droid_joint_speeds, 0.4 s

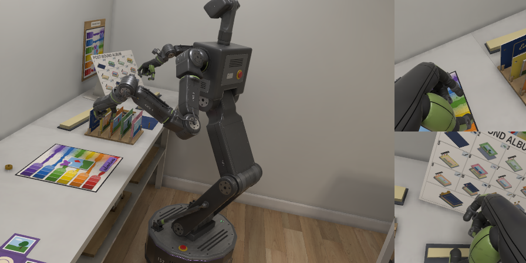R joints 81 31 -87 102 51 -65 79, 532 -26 179, -3 25 -97, 100 6 -2, 30, tips 16 16 107, 16 79 108, 6 43 74, -10 40 66, -22 39 59. L joints -37 27 82 114 76 -89 -4, 170 561 164, 18 -30 -94, -87 -50 -1, 19, tips 15 -24 124, 15 -71 125, 7 -43 74, -10 -40 66, -21 -39 59. Torso joints 458. Base. Camera -964 1546 727, 53 -77 -36, -78 -60 16

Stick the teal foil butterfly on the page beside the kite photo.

[-0.08, 0.25, 0.05, 0.08, -0.21, -0.28, 0.42, 0.61, -0.001, -0.013, 0.016, -0.002, 0.010, 0.015, 0.000, 0.000, 0.000, 0.000, 0.000, 0.000, 0.000, 0.000, 0.000, 0.00, 0.00, 0.00, -0.01, 0.00, 0.00, 0.00, 0.81, 0.000, 0.000, 0.000, 0.000, 0.000, 0.000, 0.000, 0.000, 0.000, 0.000, 0.000, 0.000, 0.000, 0.000, 0.000, 0.000, 0.000, 0.000, 0.000]
